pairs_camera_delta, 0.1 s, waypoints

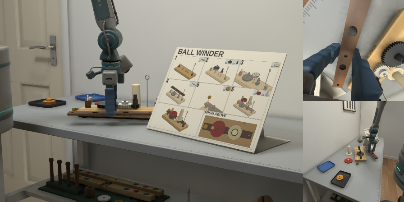R -140 32 1653, 0 97 26, 2 -26 97, 37. Base. Camera 367, -1 -98 -18

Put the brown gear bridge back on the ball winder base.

position x=+8 y=-35 z=+18 rotation rx=+0.0 ry=-0.4 rz=-0.5 grip=-9 | base forward=+1 left=+1 turn_left=+0.0
